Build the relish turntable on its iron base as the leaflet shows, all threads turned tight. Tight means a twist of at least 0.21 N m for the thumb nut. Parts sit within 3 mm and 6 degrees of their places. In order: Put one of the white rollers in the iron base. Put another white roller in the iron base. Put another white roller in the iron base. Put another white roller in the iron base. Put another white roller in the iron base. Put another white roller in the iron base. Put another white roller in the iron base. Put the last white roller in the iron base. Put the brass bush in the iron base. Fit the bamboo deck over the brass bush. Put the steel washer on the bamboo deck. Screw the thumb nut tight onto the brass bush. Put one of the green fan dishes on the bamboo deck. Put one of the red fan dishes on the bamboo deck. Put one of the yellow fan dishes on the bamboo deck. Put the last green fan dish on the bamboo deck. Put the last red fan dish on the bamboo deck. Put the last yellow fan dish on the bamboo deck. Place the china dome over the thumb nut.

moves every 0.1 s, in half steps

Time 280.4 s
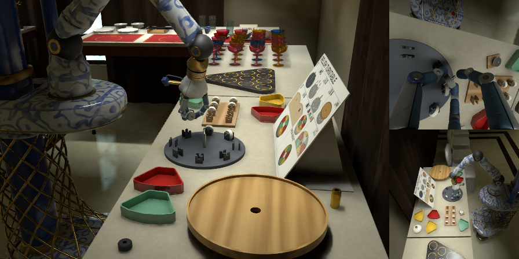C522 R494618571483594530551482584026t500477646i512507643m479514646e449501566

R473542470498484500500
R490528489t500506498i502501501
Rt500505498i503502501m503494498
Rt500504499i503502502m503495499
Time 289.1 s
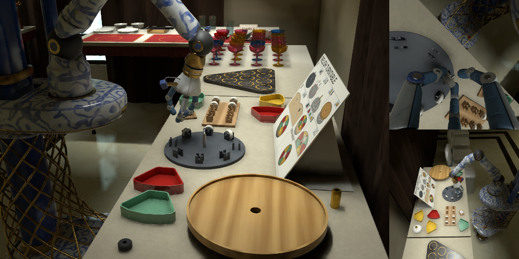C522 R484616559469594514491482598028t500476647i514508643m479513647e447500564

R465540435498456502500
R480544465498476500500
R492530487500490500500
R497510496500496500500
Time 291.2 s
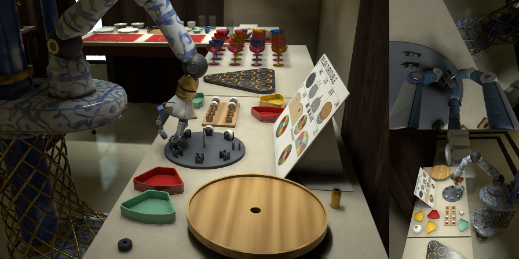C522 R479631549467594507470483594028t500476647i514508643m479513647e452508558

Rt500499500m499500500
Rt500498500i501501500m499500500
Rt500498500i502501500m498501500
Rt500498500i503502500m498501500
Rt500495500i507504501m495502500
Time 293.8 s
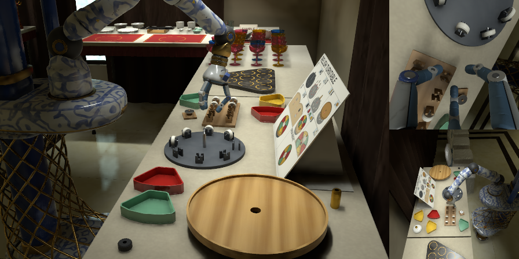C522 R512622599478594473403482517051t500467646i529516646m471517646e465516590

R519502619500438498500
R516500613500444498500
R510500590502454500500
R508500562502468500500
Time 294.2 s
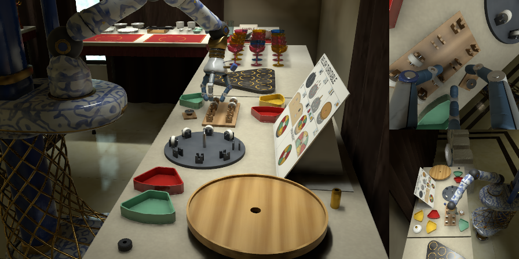C522 R516622623491594467405482476051t500467646i529516646m471517646e466520603

R505500532502484500500
hold
R500500498500500498500
hold
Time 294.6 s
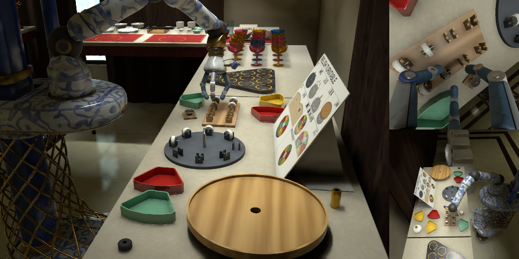C522 R517622627494594466406483469051t500467646i529516646m471517646e466521605

hold
R500516500
R498534500
R498540500
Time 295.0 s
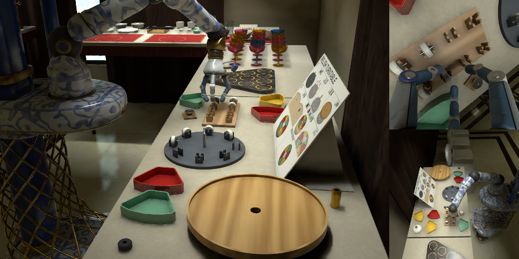C522 R517626627494594466406483469051t500467646i529516646m471517646e467523606

R498536500
R498522500
hold
hold
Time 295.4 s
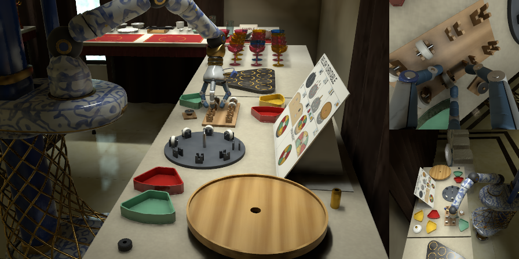C522 R517631627494594466406483469051t500467646i528516646m471517646e468526607

Rt500502500i498499500m502499500
Rt500507500i494497500m507496500
Rt500503500i499500500m501499500
Rt500503500i495497499m505497499
Ri499500500m501499500
Rt500504500i497498500m504498500
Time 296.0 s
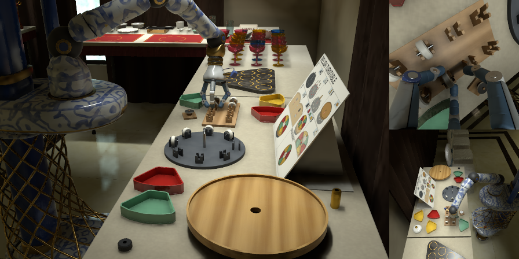C522 R517631627494594466406483469042t500471646i525514646m475514646e468525607

Ri498499501m503498501
Rt500504501i497498501m504498501
Rt500499501i499499501m500499500
Rt500502499i497498499m504497498
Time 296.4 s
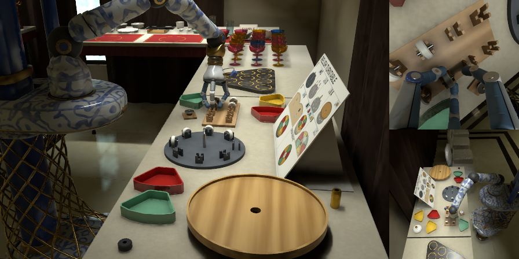C522 R517631627494594466406483469036t500474647i522513647m478513647e468525607

R500500500t500506497i493496496m508494495
Rt500507497
Rt500508497i493496497m509494496
Rm507493497
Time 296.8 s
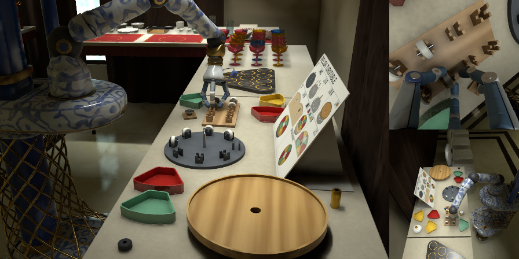C522 R517631627494594466406483469029t500474646i516509643m480513646e468526607

Ri498499500
Rt500507498
hold
R500496500
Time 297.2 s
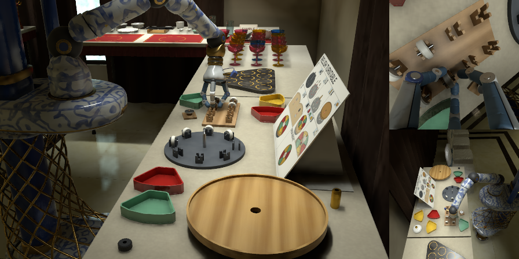C522 R517631627494594466406483469027t500475646i514508643m480513646e468526607

R500474500
R499454494
R489448471500506500500m506491497
R483454444500514502500
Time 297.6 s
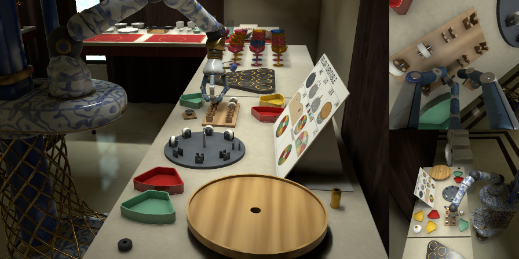C522 R516625626494594466406483470027t500475646i514508643m481514646e466520604

R474468415500520502500
R467482394500524500500
R463492384498528500500
R463496382498528502500
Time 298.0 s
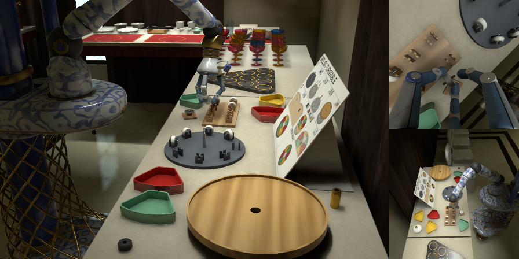C522 R509619603488594468402484488027t500475646i514508643m480513646e461510592

R463498384500528502500
R463498384500528500500
R463500384498528500500m505490497
R463500384498528502500
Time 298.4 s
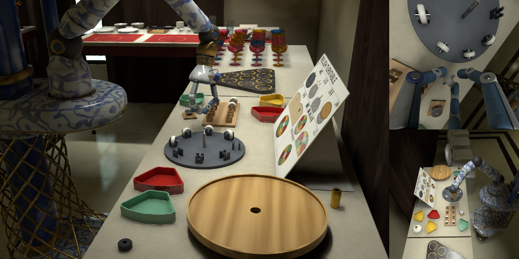C522 R500619578482594471402483509027t500475646i514508643m480513646e455504579

R463498384500526502500
R463500384500526500500
R463500384498528500500
R463502384498528500500
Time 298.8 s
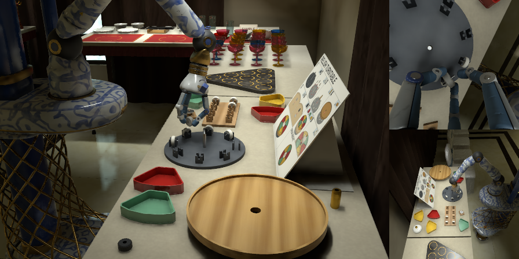C522 R492619553476594476406483529028t500475646i514508643m479513646e450502568

R466508388500526500500e489506455
R467516396500524502500
R476524423498518502500
R485528454498510500500
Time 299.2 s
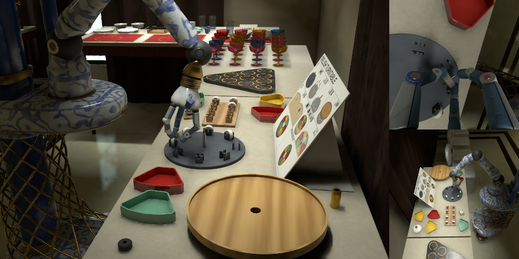C522 R484622531471594481412482545028t500475646i514508643m479513646e449504558

R495520481
hold
hold
hold
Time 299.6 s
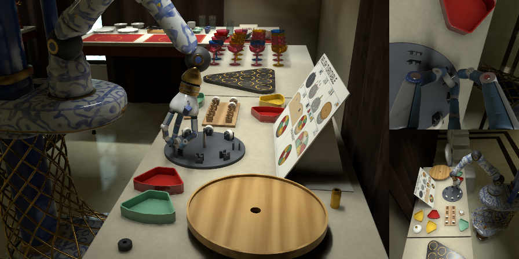C522 R484625529471594481413482546028t500475646i514508643m479513646e450506557

hold
R498502500
R498506500500496498500
hold
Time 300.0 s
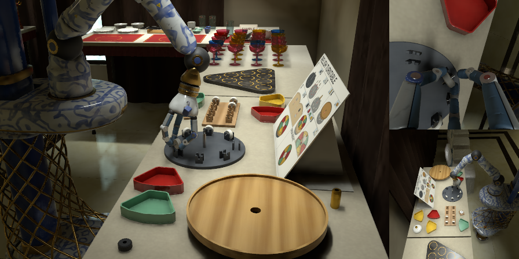C522 R483626529472594480412483545028t500475646i514508643m479513646e450506557

hold
hold
R500504498
R500508498
R500512498
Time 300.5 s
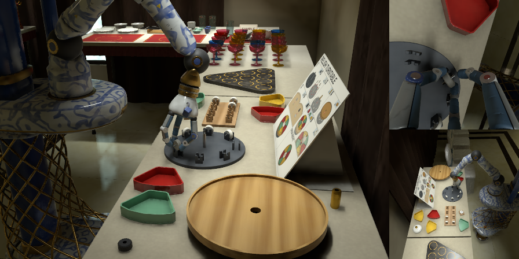C522 R483626529472594480412483544028t500475646i514508643m479513646e450506556

R500514500
R500516500
R500518500
R500514500
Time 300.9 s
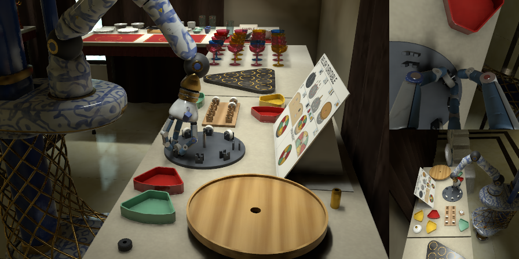C522 R483630528472594480412483545028t500475646i514508643m479513646e452508556

R500508500t500505498m504494498
Rt500502499m501497499
Rt500499500m499500500
Rt500498500i501501500m499500500
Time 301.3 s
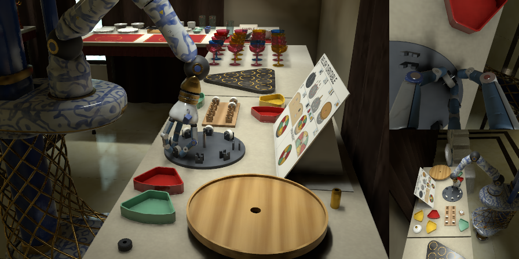C522 R483631528472594480412483545029t500474646i514508643m478513647e452509556

Rt500498500i502501500m499501500
Rt500498500i503502500m498501500
Rt500495500i508504501m495502500
Rt500496500i509505502
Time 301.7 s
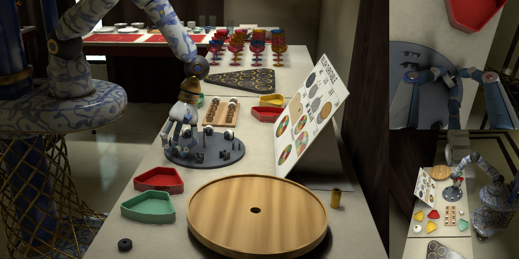C522 R483631528472594480412483544038t500470646i518510644m475515647e452509556

Ri509505503
Ri507504502
hold
hold
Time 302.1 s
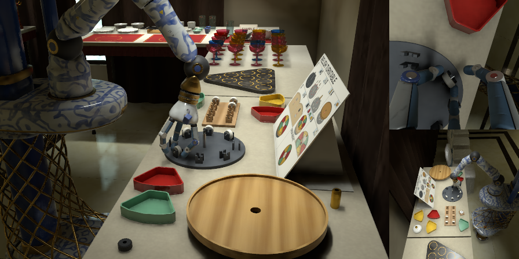C522 R483631528472594480412483545046t500469646i526515646m473516647e452509556

R500476500
R501450504500504500500t500498501i502501501m499501500
R510438525500516500500
R524442547500532502500t500499500
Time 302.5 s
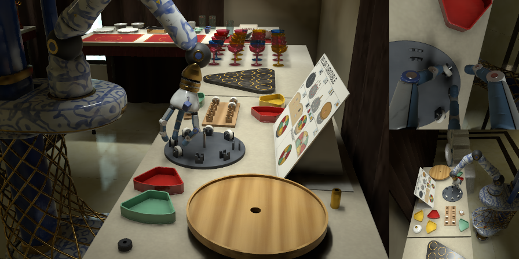C522 R485621532471594482416484552049t500467647i528516647m472517647e449504558

R540460573500550502500i501501500
R549478593500564500500
R553492603502570500500
R553498605502572500500
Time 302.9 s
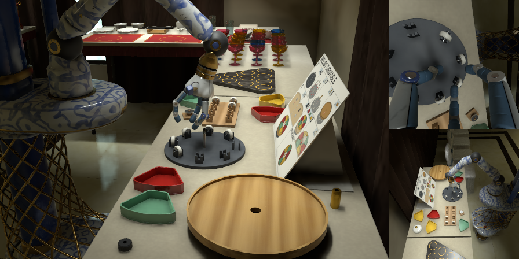C522 R496616553466594498449483584050t500467646i528517647m472517647e453506564

R553500605500572500500
R553500605500572500500
R553500603502572500500
R551502603502572500500
